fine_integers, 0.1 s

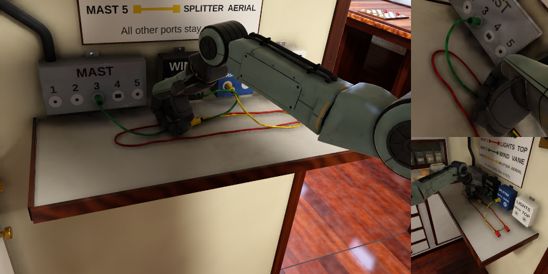R 737 71 2, 0 -6 -100, 99 11 0, 0, tips 23 50 129, 24 71 130, 8 53 90, -13 48 80. Camera 160 463 415, 65 -55 -52, -61 -79 6
73742,7090,199,20653,23128,-594,0,2250,5034,12877,2428,7104,13037,828,5279,8993,-1331,4838,7993

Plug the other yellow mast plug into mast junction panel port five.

73830,9679,187,20650,23144,-580,0,2250,5434,12877,2422,7141,13059,827,5278,9002,-1333,4873,7930
